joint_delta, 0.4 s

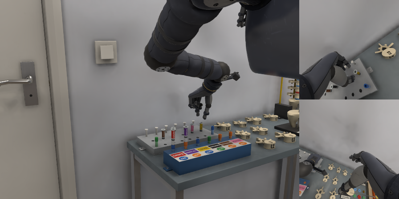R joints 92 50 -63 113 69 -97 57, 530 -206 437, 0 0 -100, 100 0 0, 96, tips 15 -12 123, 21 106 124, 4 106 125, -13 107 122, -28 104 102. L joints 64 1 -92 66 25 -73 88, 611 -58 74, 5 1 -100, -99 -16 -5, 16, tips 15 -26 124, 15 -69 126, 6 -44 74, -10 -40 66, -21 -39 60. Torso joints 750. Camera -328 466 367, 93 -30 -21, -31 -95 -2

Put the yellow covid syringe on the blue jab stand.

R500500500500500501500500 L487485496463486526502499t500500500i500500500m500500500r500500500l500500500
